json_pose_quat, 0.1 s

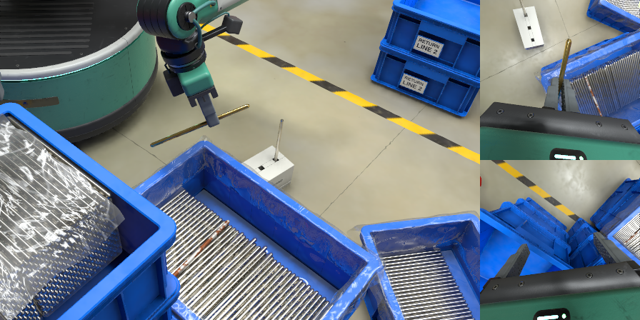R 577 11 466, 0 0 -100, 0 100 0, 110. L 529 390 351, 9 31 -94, 98 16 15, 7. Camera 1187 323 977, -66 12 -74, 12 99 6
{"right": {"position": [0.577, 0.011, 0.466], "rotation": [0.001, 0.000, -1.000, 0.001], "gripper": 0.110}, "left": {"position": [0.529, 0.390, 0.351], "rotation": [0.066, -0.632, -0.757, -0.153], "gripper": 0.007}}

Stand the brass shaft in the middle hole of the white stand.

{"right": {"rotation": [0.000, 0.000, -1.000, 0.000]}, "left": {"position": [0.500, 0.401, 0.351], "rotation": [0.081, -0.677, -0.708, -0.182], "gripper": 0.000}}
